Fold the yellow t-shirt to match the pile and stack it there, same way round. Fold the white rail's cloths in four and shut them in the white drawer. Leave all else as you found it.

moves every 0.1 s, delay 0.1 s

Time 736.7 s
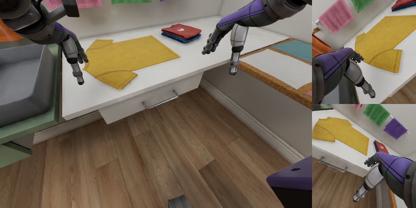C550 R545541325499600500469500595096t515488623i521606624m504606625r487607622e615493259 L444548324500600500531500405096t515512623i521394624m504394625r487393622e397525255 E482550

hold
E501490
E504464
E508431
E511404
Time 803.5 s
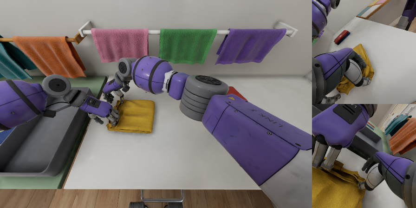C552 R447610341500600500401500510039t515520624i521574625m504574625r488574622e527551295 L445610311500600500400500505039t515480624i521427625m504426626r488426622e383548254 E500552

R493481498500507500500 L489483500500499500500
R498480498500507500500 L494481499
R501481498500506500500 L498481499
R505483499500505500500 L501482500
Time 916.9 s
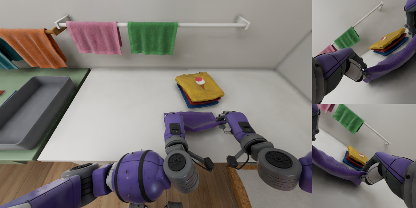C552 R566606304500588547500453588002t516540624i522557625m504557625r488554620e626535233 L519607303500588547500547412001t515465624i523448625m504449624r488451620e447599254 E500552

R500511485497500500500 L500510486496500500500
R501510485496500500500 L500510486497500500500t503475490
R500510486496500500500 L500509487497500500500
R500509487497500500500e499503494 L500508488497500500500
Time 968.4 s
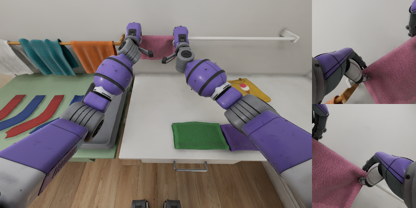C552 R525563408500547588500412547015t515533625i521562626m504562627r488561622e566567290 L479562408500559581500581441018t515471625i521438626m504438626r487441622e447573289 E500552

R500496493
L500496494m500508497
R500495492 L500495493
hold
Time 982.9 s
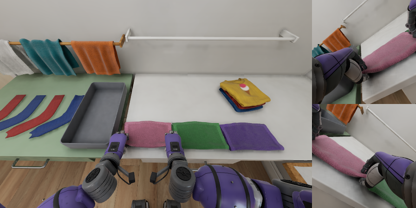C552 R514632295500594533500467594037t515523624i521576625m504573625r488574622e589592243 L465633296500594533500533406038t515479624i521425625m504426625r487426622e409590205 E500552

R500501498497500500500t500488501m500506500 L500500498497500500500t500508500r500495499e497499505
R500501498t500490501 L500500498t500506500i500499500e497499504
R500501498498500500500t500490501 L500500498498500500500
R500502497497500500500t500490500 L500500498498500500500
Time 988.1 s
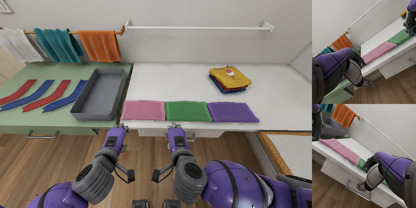C552 R516619295500594534500466594046t515516625i521578625m504577625r488578621e592590245 L467619295500594534500534406047t516485625i521422625m504423625r487422622e408590208 E500552

Rt500501500i500499500m500499500
R504503500501500500500t500505500i500495500m500495500r500495500
R508506499
R511509499502500500500t500505500i500495500m500495500r500495500
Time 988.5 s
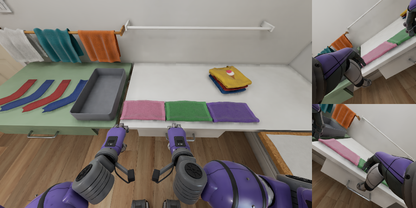C552 R517620295500594535500465594039t515520625i521574625m504573625r488574621e593589244 L467619295500594534500534406047t516485625i521422625m504423625r487422622e408590208 E500552

R512510499502500500500t500505500i500496500m500496500r500496500
R513511499503500500500t501510498i500495499m500497499
R514512499503500500500t500502500i500498500m500499500
R515513500503500500500
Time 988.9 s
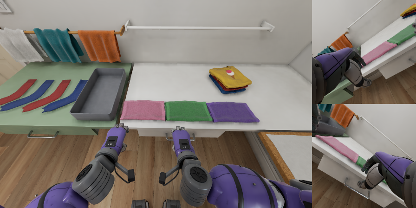C552 R522624295500592538500462592027t516527624i521569625m504569625r488570621e599586240 L467619295500594534500534406047t516485625i521422625m504423625r487422622e408590208 E500552

R515514501503501500500
R516516501503501500500
R515516501504500500500e509492496
R515516502
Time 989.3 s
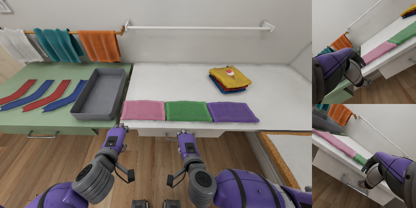C552 R529630295500591542501458591030t515524625i521569625m504570625r488570621e603583237 L467619295500594534500534406047t516485625i521422625m504423625r487422622e408590208 E500552

R514517503502500500500
R514518504502500500500
R514517505502500500500
R513516506502500500500
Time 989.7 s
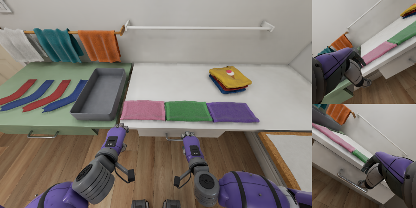C552 R535638297500589546500454589030t515524625i521569625m504570625r488570621e605581236 L467619295500594534500534406047t516485625i521422625m504423625r487422622e408590208 E500552

R512516506502500500500
R511516506502500500500
R510515506
R509514506501500500500
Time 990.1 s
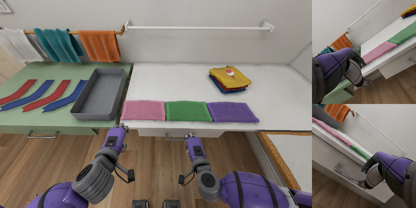C552 R540645300500588548500452588030t515524625i521569625m504570625r488570621e605581235 L467619295500594534500534406047t516485625i521422625m504423625r487422622e408590208 E500552

R508513506502500500500
R507512505e498502504
R505509504
R503505503
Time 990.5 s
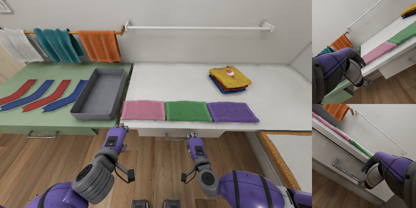C552 R543650302500587550500450587030t515524625i521569625m504570625r488570621e605581236 L467619295500594534500534406047t516485625i521422625m504423625r487422622e408590208 E500552

hold
hold
hold
R500501501
R500503502
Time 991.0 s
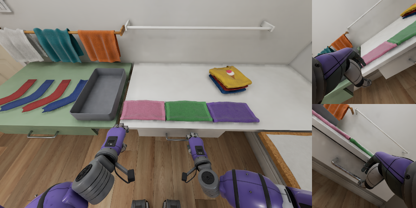C552 R543651303500587550500450587030t515524625i521569625m504570625r488570621e604581236 L467619295500594534500534406047t516485625i521422625m504423625r487422622e408590208 E500552

R500505503
R500505503
R500505503
R500505503
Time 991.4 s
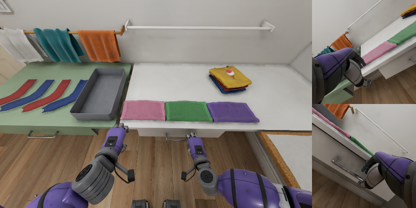C552 R543653304500587550500450587030t515524625i521569625m504570625r488570621e603582237 L467619295500594534500534406047t516485625i521422625m504423625r487422622e408590208 E500552

R500505503
R500505503
R500505503
R500505503
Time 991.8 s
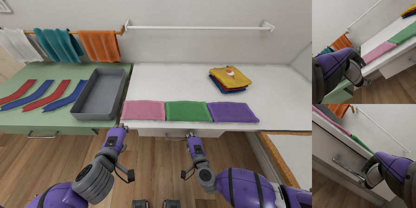C552 R543655305500587550500450587030t515524625i521569625m504570625r488570621e602583237 L467619295500594534500534406047t516485625i521422625m504423625r487422622e408590208 E500552

R500505503
R500505503
R500505503
R500505503
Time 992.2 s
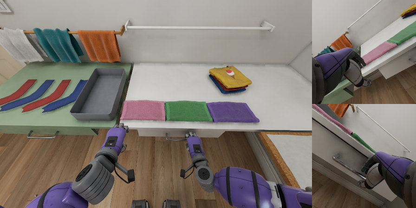C552 R543658307500587550500450587030t515524625i521569625m504570625r488570621e601584238 L467619295500594534500534406047t516485625i521422625m504423625r487422622e408590208 E500552

R500505503
R500505503
R500505503
R500505503
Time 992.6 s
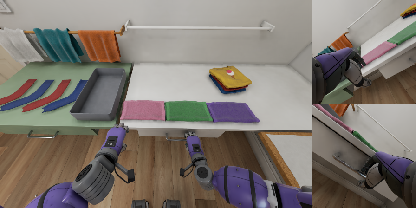C552 R543660308500587550500450587030t515524625i521569625m504570625r488570621e600585238 L467619295500594534500534406047t516485625i521422625m504423625r487422622e408590208 E500552

R500505503
R500504502
R500502501
hold
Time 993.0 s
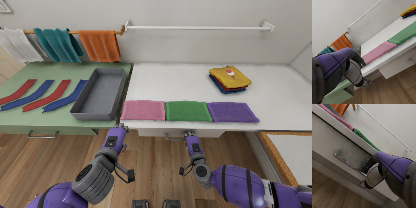C552 R543661309500587550500450587030t515524625i521569625m504570625r488570621e599586239 L467619295500594534500534406047t516485625i521422625m504423625r487422622e408590208 E500552

hold
Rt500505500i500495500m500495500r500496500
hold
Rt500506500i500495500m500495500r500495500
Rt500505500i500495500m500495500r500495500
Rt500505500i500495500m500495500r500496500
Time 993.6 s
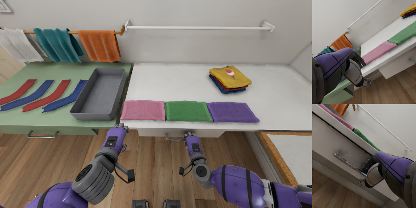C552 R543661309500587550500450587017t515531625i521563626m504563625r488564621e599586239 L467619295500594534500534406047t516485625i521422625m504423625r487422622e408590208 E500552

Rt500505500i500494500m500495500r500495500
Rt500505500i500494500m500495500r500495500
Rt500505500i500494500m500495500r500495500
Rt500505500i500494500m500494500r500495500
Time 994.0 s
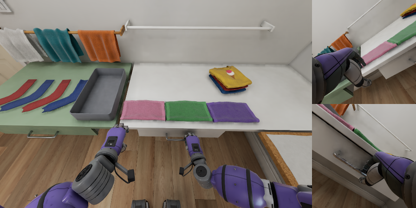C552 R543661309500587550500450587005t515537625i521556626m504557626r488558622e599586239 L467619295500594534500534406047t516485625i521422625m504423625r487422622e408590208 E500552

Rt500506500i500499500m500494500r500495500
Rt500503499i500496499m500499500r500493500
Rt501513495i499490496m500498498r500498499
Rt503525487i498482492m501495496r500495498
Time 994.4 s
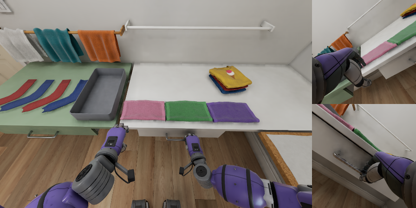C552 R543661309500587550500450587000t516541625i521555626m504553626r488554623e599586239 L467619295500594534500534406047t516485625i521422625m504423625r487422622e408590208 E500552

Rt505534480i498477488m501491494r501493497
hold
Rt505531482i500477488m500493496r501494497
Ri499477489r501494497
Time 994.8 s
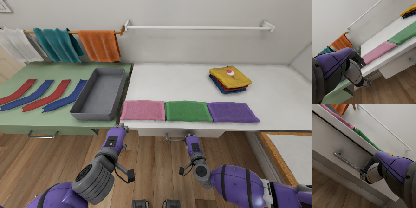C552 R543662309500587549500451587000t515545623i521553625m504550623r488553622e599586239 L467619295500594534500534406047t516485625i521422625m504423625r487422622e408590208 E500552

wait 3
Rt504530483
hold
hold
R500497498t505531481r500495498
R500497495
R500497493
R500497490
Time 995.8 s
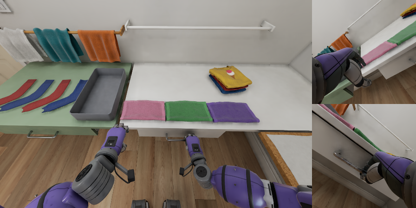C552 R543662308500587550500450587000t516546622i521554626m504550623r487553622e599586238 L467619295500594534500534406047t516485625i521422625m504423625r487422622e408590207 E500552

R499497487r501494497
R499497484
R499497480
R499497479
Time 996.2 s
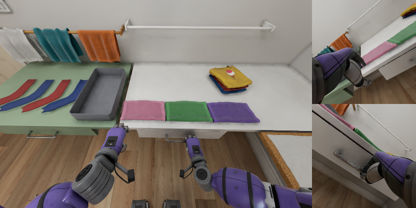C552 R543662304500587549500451587000t516546622i521554626m504550623r487554622e599586236 L467619295500594534500534406047t516485625i521422625m504423625r487422622e408590207 E500552

R499497482
R500497486
R500497487
R500497486
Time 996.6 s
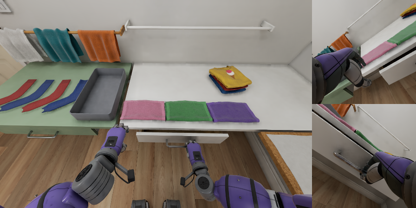C552 R543662297500587549500451587000t516545622i521554626m504549623r487552621e600586233 L467619295500594534500534406047t516485625i521422625m504423625r487422622e408590208 E500552

R500497485
R500498484
R499498484
R499497484
